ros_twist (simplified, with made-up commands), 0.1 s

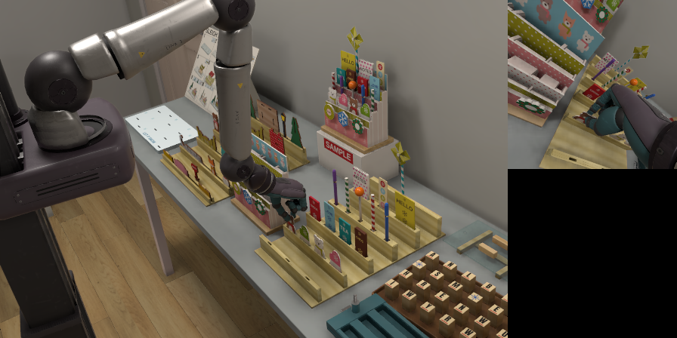R 491 43 84, 5 0 -100, 99 9 5, 0, tips 15 37 124, 17 54 126, 6 44 74, -10 40 66, -21 39 60. Base. Camera 81 -1037 917, 25 82 -51, 92 -36 -13

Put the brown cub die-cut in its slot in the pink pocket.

twist: {linear: {x: 0.000, y: 0.000, z: 0.000}, angular: {x: 0.00, y: 0.00, z: 0.00}}
gripper: {position: 0.000}
thumb: {thumb_x: 0.001, thumb_y: 0.017, thumb_z: 0.000}
index: {index_x: 0.000, index_y: 0.000, index_z: 0.000}
middle: {middle_x: 0.000, middle_y: 0.000, middle_z: 0.000}
ring: {ring_x: 0.000, ring_y: 0.000, ring_z: 0.000}
little: {little_x: 0.000, little_y: 0.000, little_z: 0.000}
cmd_vel: {linear: {x: 0.000, y: 0.000}, angular: {z: 0.00}}
